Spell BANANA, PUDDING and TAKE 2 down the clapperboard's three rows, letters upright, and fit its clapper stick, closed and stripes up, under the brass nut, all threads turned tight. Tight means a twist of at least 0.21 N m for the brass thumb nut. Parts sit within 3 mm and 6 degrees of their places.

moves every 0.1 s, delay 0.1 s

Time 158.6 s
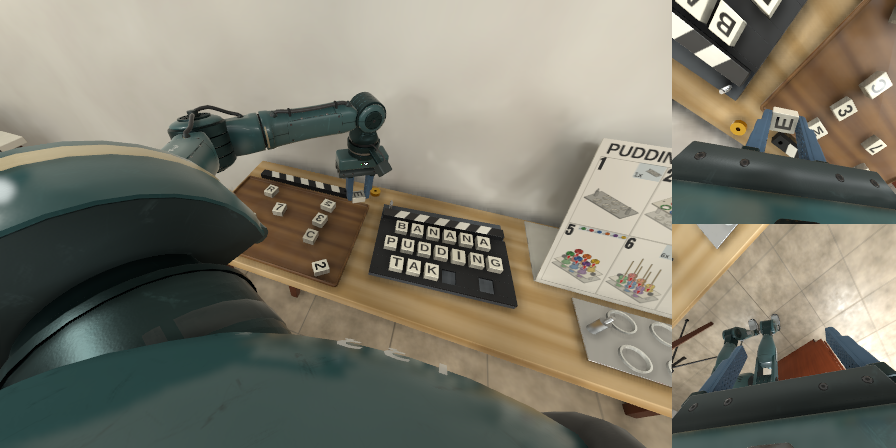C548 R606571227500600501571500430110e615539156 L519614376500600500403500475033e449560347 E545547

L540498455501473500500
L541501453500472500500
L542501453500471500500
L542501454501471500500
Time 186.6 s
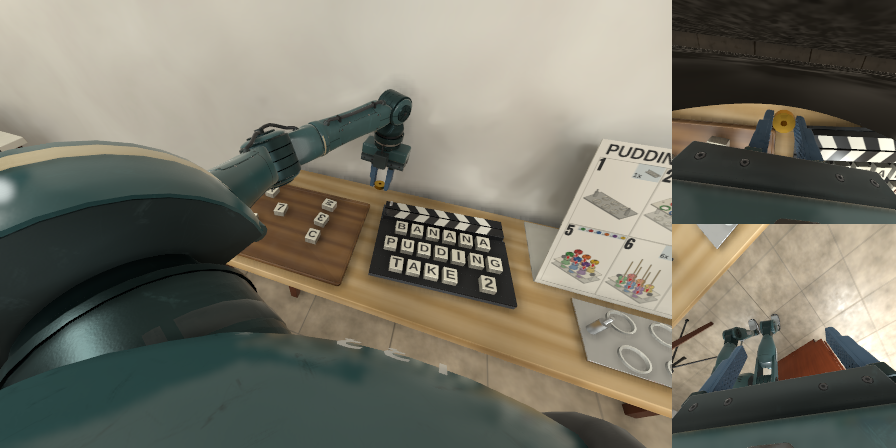C548 R606571227500600501571500430110e615539155 L535618391500600500587500451029e474566347 E545547

L513496471499529501500e498498501
L509504481499520500500
L505508490500511500500
L502507496500504500500
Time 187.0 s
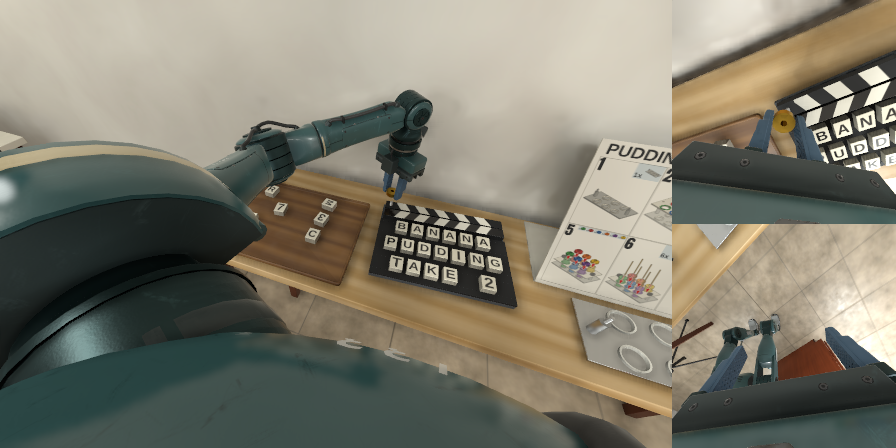C548 R606571227500600501571500430110e615539156 L540615379499600500559500420029e472566347 E545547

L501503499
L500501500
hold
hold
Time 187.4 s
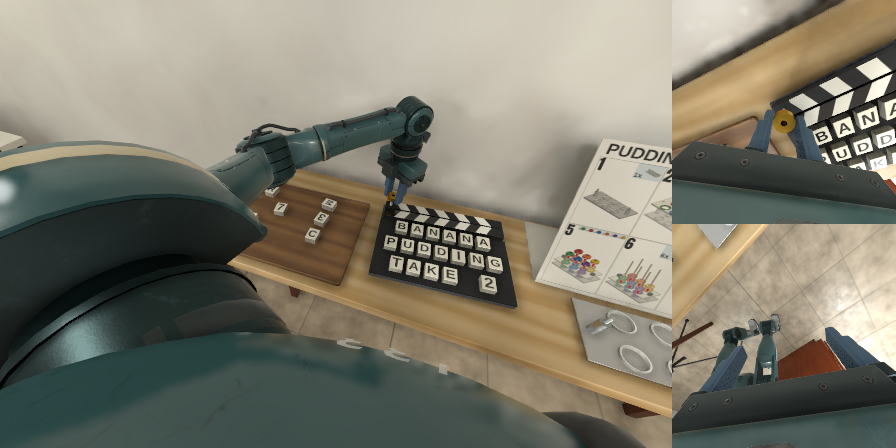C548 R606571228500600501571500430110e615539156 L541617378499600500557500418029e473567347 E545547

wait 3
L500501500
L500502500
L500502500
L500503500
L500504500
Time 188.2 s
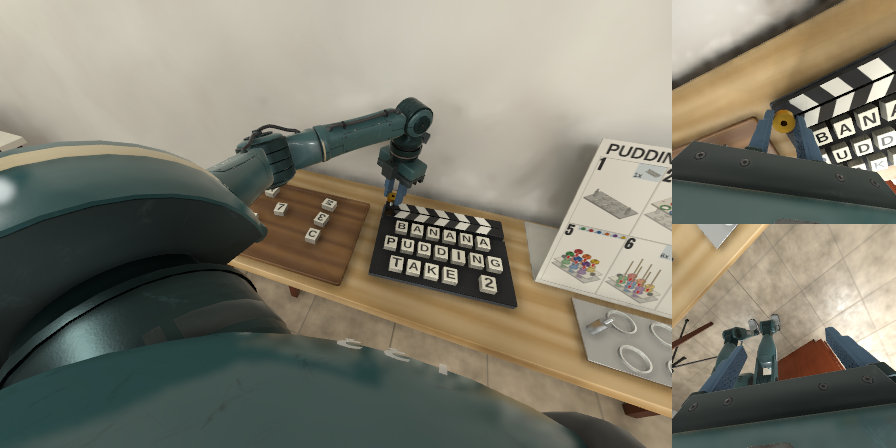C548 R606571227500600501571500430110e615539156 L541618378499600500557500418029e473567346 E545547

L500505500
L500505500
L500506500
L500506500
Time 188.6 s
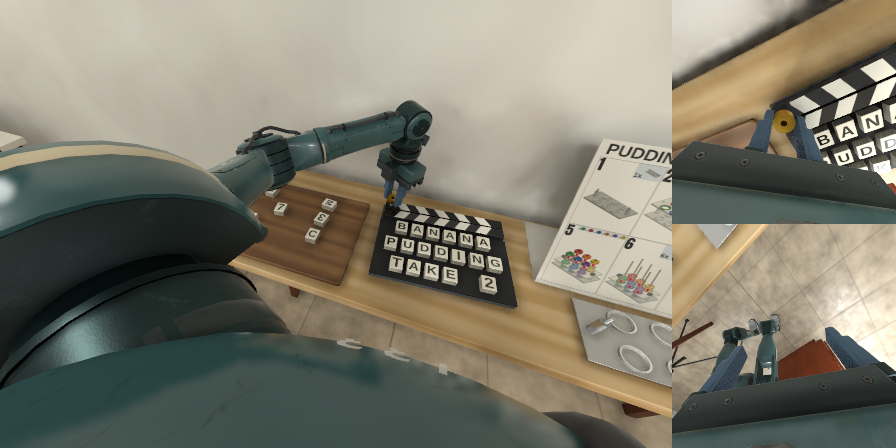C548 R606571228500600501571500430110e615539156 L541620379499600500557501418029e473568346 E545547

L500505500
L500500500
hold
hold
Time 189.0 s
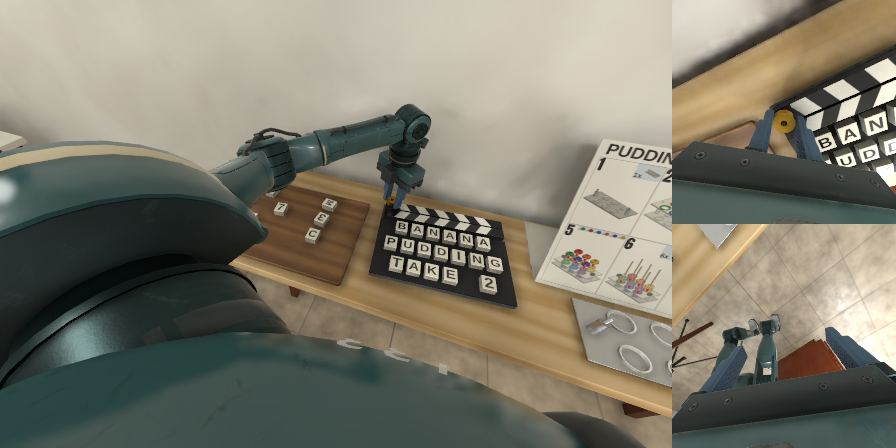C548 R606571228500600501571500430110e615539156 L541621379499600500557500418029e473568346 E545547

hold
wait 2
L500500499500512500500
L500500499499526500500
L500500499499540500500
